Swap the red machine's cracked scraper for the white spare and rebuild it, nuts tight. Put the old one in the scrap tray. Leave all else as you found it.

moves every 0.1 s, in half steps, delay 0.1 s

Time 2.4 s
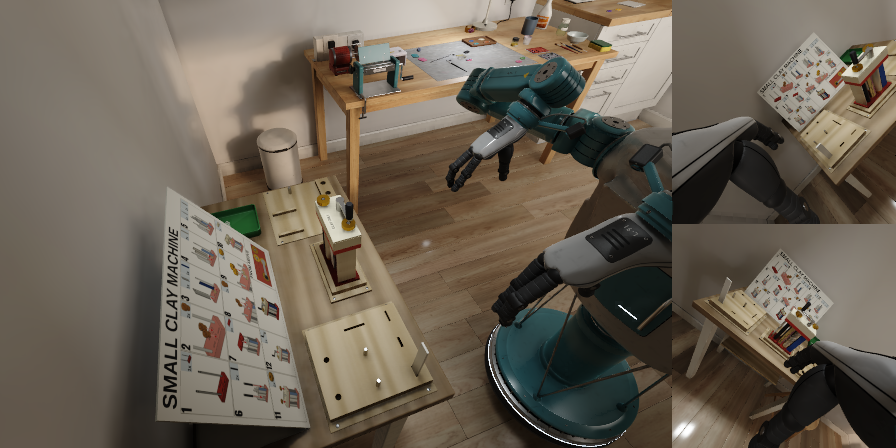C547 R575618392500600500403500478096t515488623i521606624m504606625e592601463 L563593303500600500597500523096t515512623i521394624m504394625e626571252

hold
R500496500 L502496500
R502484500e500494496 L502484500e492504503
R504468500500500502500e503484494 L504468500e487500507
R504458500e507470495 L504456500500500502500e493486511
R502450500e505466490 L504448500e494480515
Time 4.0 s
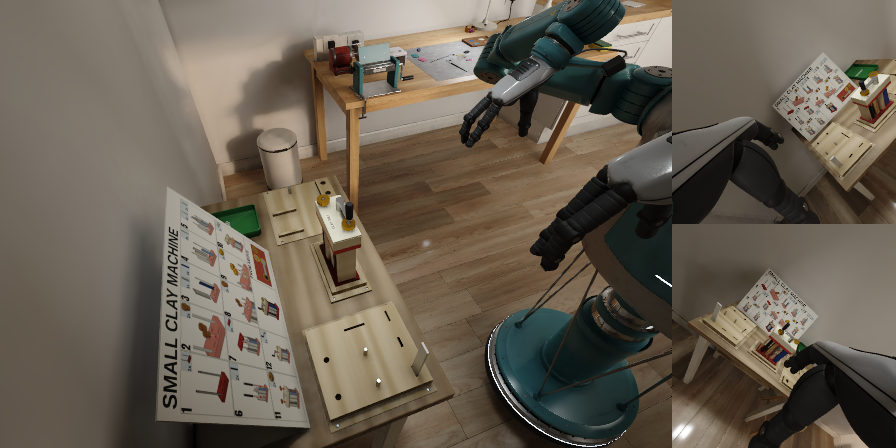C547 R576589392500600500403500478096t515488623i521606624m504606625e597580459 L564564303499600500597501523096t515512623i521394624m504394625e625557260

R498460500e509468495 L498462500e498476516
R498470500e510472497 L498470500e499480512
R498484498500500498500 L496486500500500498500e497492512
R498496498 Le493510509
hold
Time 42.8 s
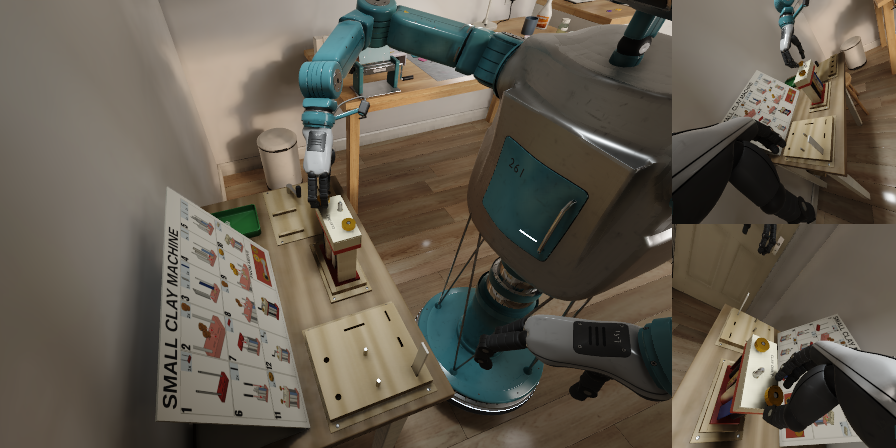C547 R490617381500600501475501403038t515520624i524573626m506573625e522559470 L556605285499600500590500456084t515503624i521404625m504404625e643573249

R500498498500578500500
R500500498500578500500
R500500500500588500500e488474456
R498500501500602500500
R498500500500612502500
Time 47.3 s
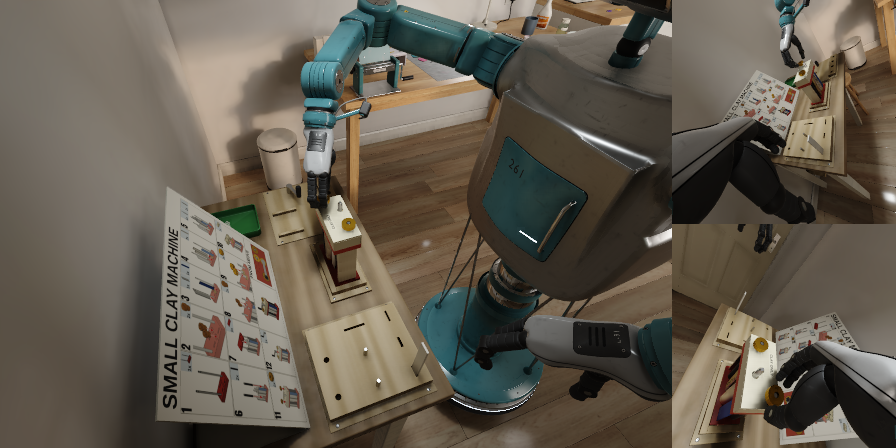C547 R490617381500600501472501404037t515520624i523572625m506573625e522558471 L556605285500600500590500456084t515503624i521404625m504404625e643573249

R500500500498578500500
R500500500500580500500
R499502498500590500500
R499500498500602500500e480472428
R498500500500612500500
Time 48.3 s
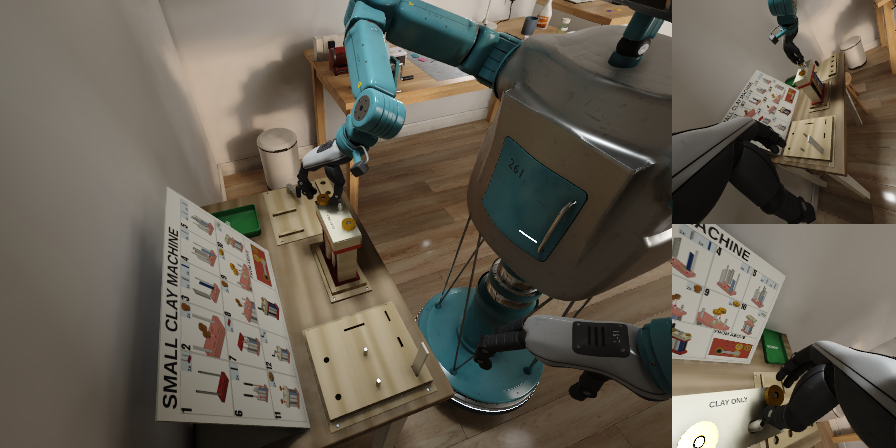C547 R490617381500600499413500550037t515520624i523573625m506573625e516548439 L556605285500600500590500456084t515503624i521404625m504404625e643573249

R502510499502620500500t500505500i500496500m500495500e511498408 Le502496499
R500502498502616500500t500504500i500496500m500495500e512504421
R500500498500578500500t500504500i500496500m500495500
R498500500500532500500t500499500i500496500m500495500
Rt500501500i501500500m500499500
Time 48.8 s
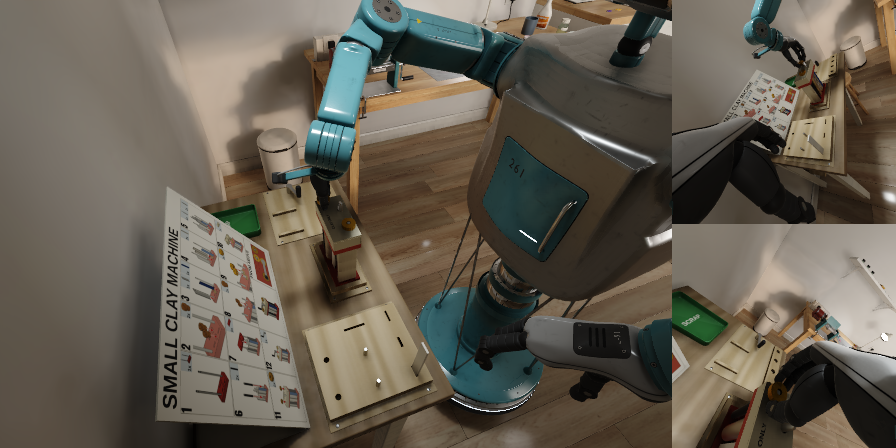C547 R490619381500600500495500600023t515527624i523567625m506565625e517550419 L556605285500600500590500456084t515503624i521404625m504404625e643572249

R500500500t501507498i500499499m500498498
R500500500500496500500t502514497i499496499m500496498
R500500502500460500500t502516495i499494498m500494497
R500500502500414502500e503466540
R500500502498388501500t501515496i499493498m500493498
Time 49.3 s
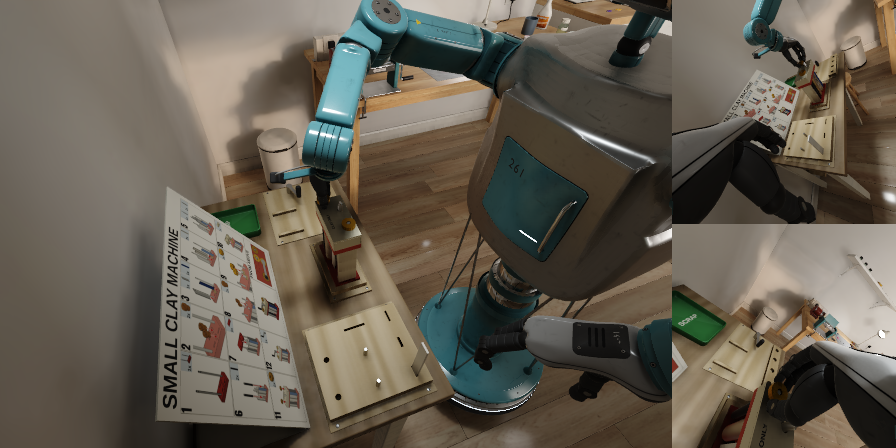C547 R490619381500600501487500599020t516529624i524565625m506564625e517550419 L556605285500600500590500456084t515503624i521404625m504404625e643572249

R498500501500382500500e504464571
R498500501500380498500t500514496
R500500500500380500500i499494499
R500500500500382500500e508498607
R500500500500382500500
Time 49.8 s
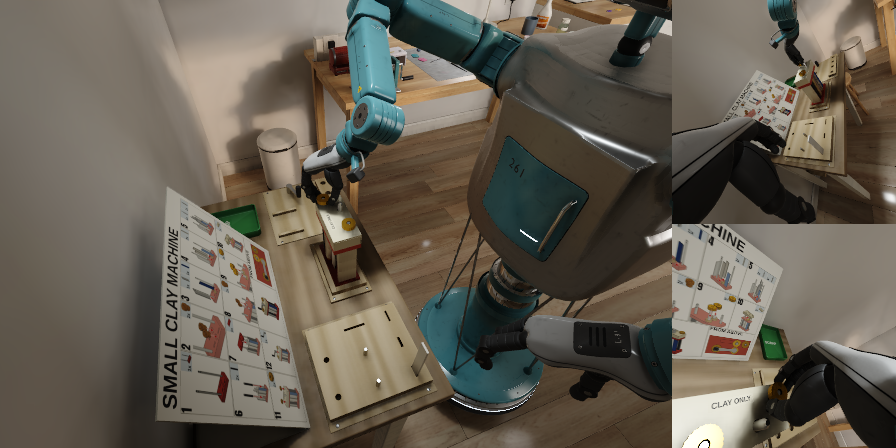C547 R490619381500600500406500535020t516529624i524565625m506564625e518542440 L556605285499600500590500456084t515503624i521404625m504404625e643572249

R500500500500384498500e518514605
R500500500500388498500
R500500498500400500500
R502502499498416500500e513514542
R502500499500426500500
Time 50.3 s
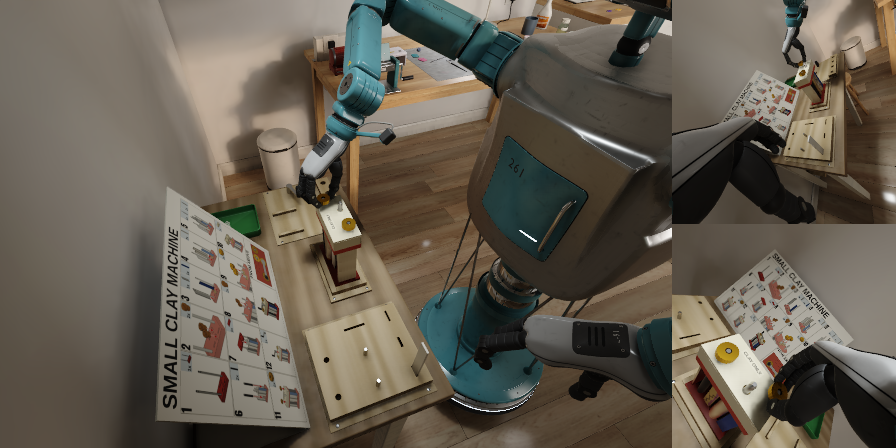C547 R490619382500600501421500438020t515529624i523565625m506564625e522546464 L556605286499600500590500456084t515503624i521404625m504404625e643572249

R500500498500430500500e499528520
R500500498500430500500e489562520
R500500498500430500500e485578513 Le500500500
R500500498500428500500t501513497i500495499m500494498e482578498
R502498499500416500500t500505499i500498499m500498499e477580476
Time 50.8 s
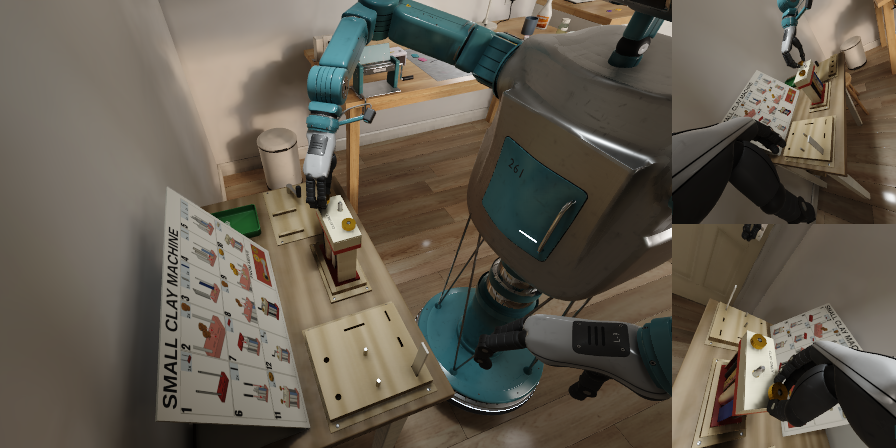C547 R490619382500600500475500403020t515529624i523564625m506564625e522557470 L556605286499600500590500456084t515503624i521404625m504404625e643572249

R502500499500400500500t499500500i500501500m500501500e471574450
R502498499500420500500t500499500m500501500
R502492499500462500500t500499500i500502500m500502500
R502486499502516500500t500499499i500503500m500503500
R500486500502566500500t500497499i500505500m500505500
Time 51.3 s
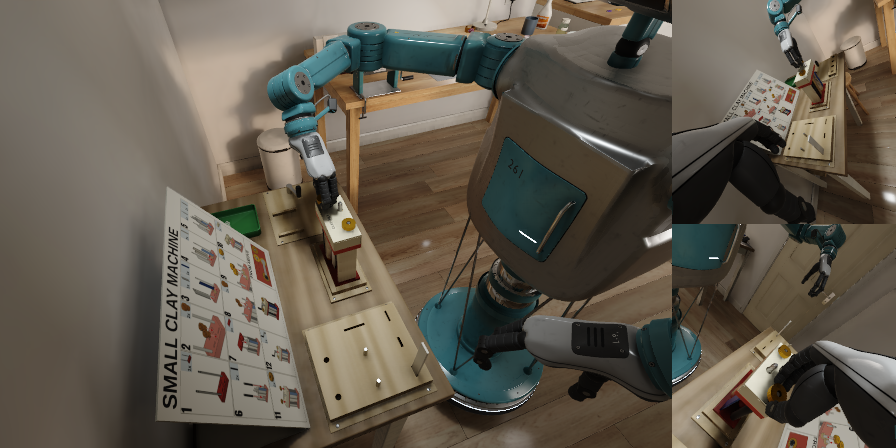C547 R490618381500600499539499408025t515526625i524566625m506565625e516571462 L556605285499600500590500456084t515503624i521404625m504404625e643572249

R500490502500590500500t500494499i500506500m500507500
R500494500500590500500t500495500
R502498499500586500500e516470526
R502500499498584500500t500499501e510468511
R500500500498584500500
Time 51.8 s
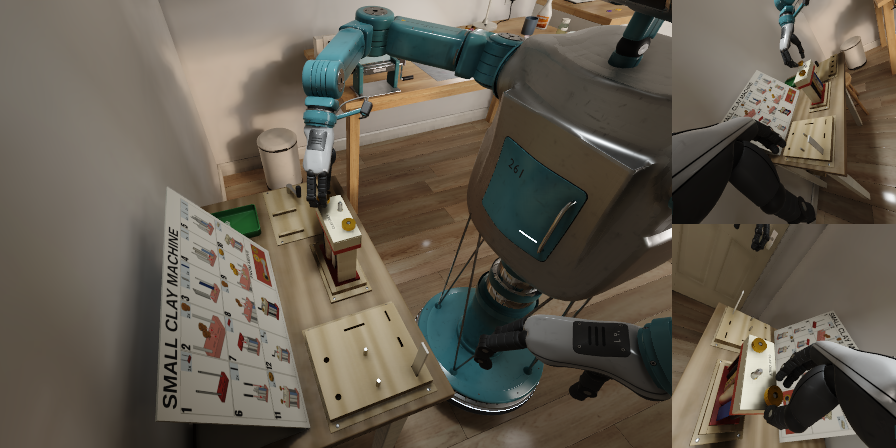C547 R490616381500600501469501405037t515521624i524573625m506573625e521565472 L556605285499600500590500456084t515503624i521404625m504404625e643572249

R498500500500588500500e492476480
R498500500500596500500
R498500500498604500500
R498498500498608501500e474480420
R500500500500610502500
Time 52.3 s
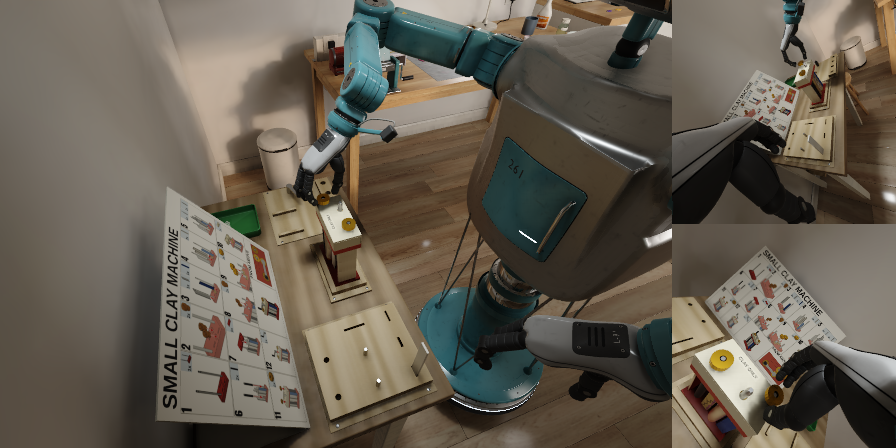C547 R490616381500600500408500460038t515520625i524573625m506573625e519559464 L556605285499600500590500456084t515503624i521404625m504404625e643572249

R500500500502610500500e478488394
R500502498500610498500e484494394
R500506498500610498500e496476396
R502512500502610499500t500505500i500497500m500496500e508456397
R500510500502610500500t500506500i500496500m500495500e519450400 Le500502500
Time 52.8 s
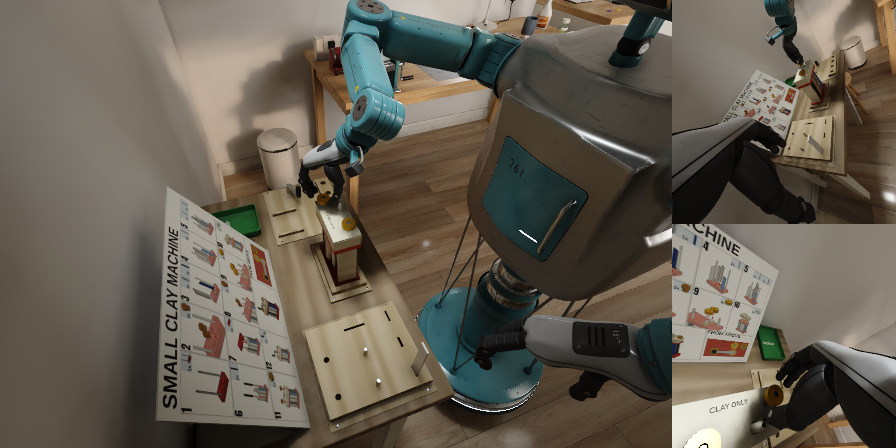C547 R490617381500600499417501556038t515520625i524573625m506573625e514555439 L556605286500600500590500456084t515503624i521404625m504404625e643572249

R500508500500608502500t500506500i500496500m500495500e519472412
R498506500500608502500t500505500i500496500m500495500e513500429
R500500500500596500500t500505500i500496500m500495500
R502500499500554500500t501500500i500496500m500495500
R500500500500518500500t501500500i500496500m500495500
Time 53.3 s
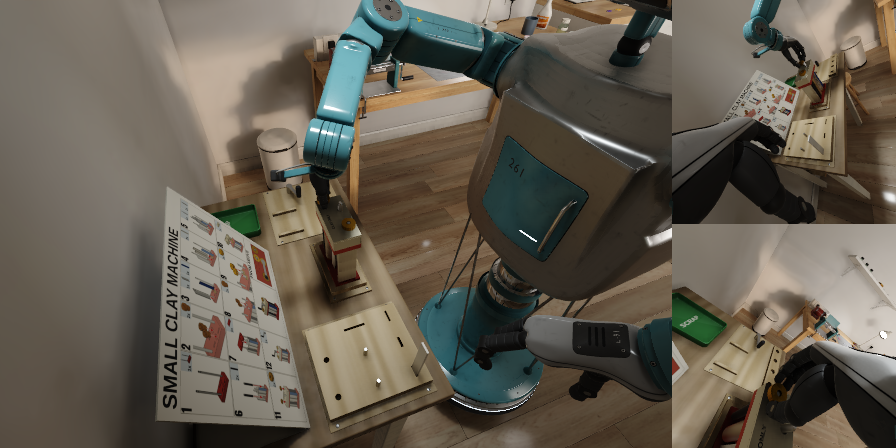C547 R490618381500600500501500600024t514527625i524567625m506566625e518550418 L556605285499600500590500456084t515503624i521404625m504404625e643572249

Rt501503499i500501500m500499499
Rt501510498i500499500m500497499
R500502500500484500500t501516496i499496499m500495498
R500502500500444500500t502518495i499493498m500493497e504474517
R498500501500408500500
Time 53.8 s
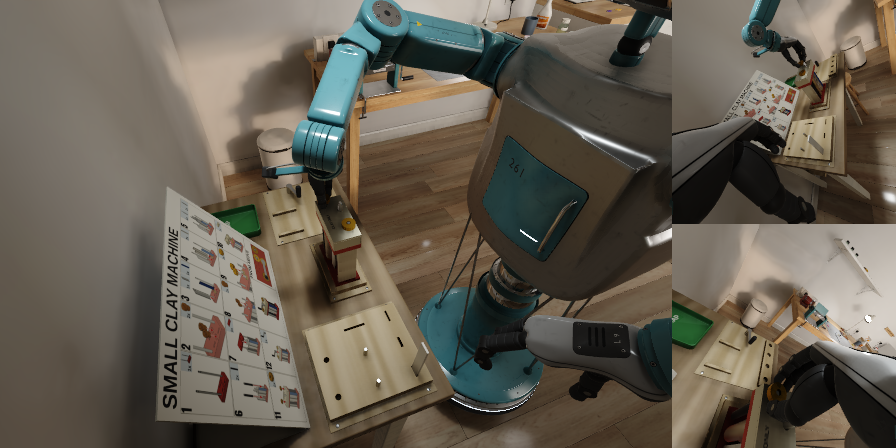C547 R490619381500600500505500600021t515528624i524566625m506564625e517551418 L556605285499600500590500456084t515503624i521404625m504404625e643572249

R498500501500392500500i499492498m500492497
R498500501500388500500
R498500501500388500500e505470575
R498500500500388500500t501516495
R498500500500390498500
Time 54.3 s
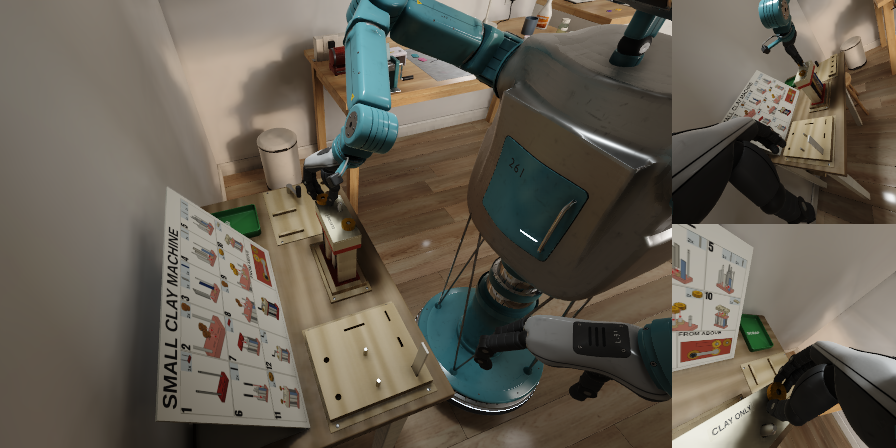C547 R490619381500600500421500562020t515529624i524565625m507563625e518542432 L556605286499600500590500456084t515503624i521404625m504404625e643572249

R498500500499390498500e509506603
R500500498498388500500
R500500498500390500500
R500500498500398500500e513542585
R502500499500404498500
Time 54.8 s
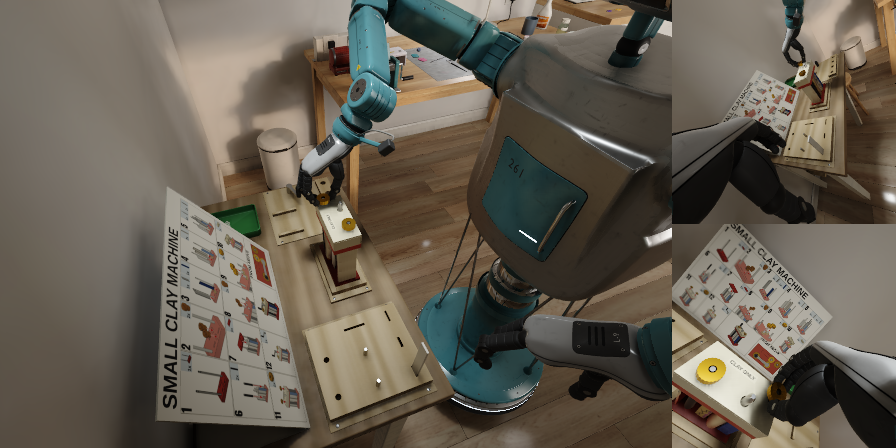C547 R490618382500600500406500465020t514529624i524565625m507564625e521544459 L556604286499600500590500456084t515503624i521404625m504404625e643572249

R502502499500414498500
R500502498498422500500
R500500498498426500500
R501500496500426500500e488558507 Le500500500
R503500497500422502500e482576498
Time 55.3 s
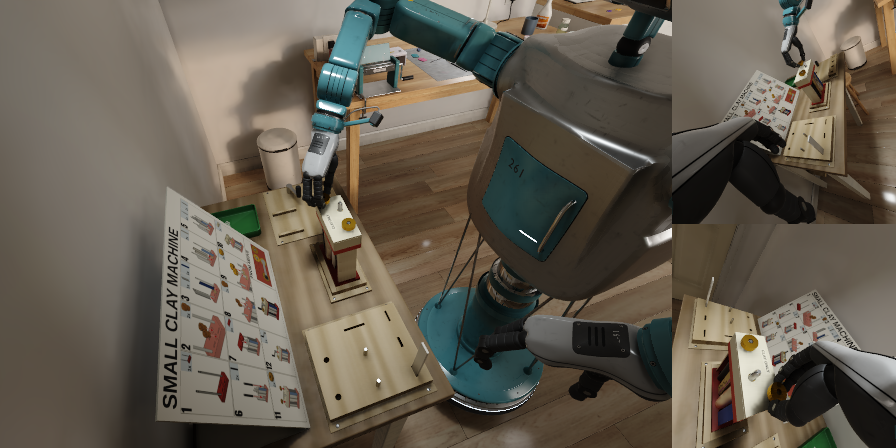C547 R490618382500600500458500409020t513529624i524565625m507564625e523552470 L556605286499600500590500456084t515503624i521404625m504404625e643572249

R502500499500418500500e479580485
R502500499500406500500t504516496
R502502499500394500500
R502498499500388500500
R504500501502388500500e472508393
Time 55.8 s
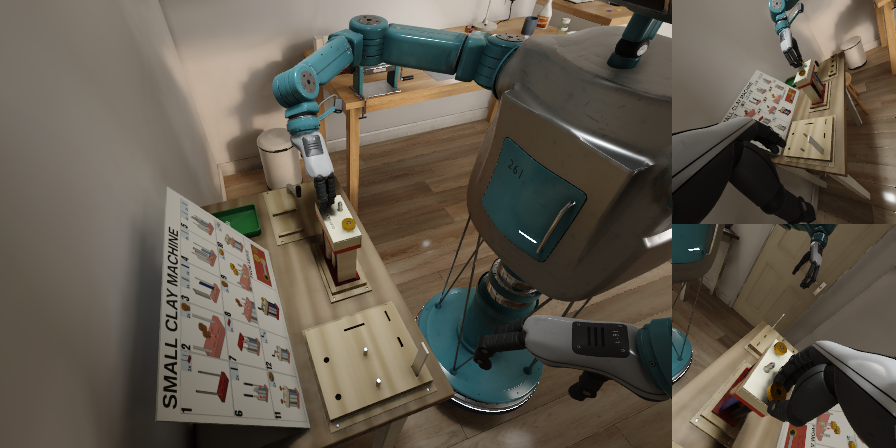C547 R490619381500600500537500407020t514529624i524564625m507563625e517569462 L556605285499600500590500456084t515503624i521404625m504404625e643573249

R502500499502386500500e480494382
R502500500502392500500
R502498500502428500500
hold
R501498502504494501500
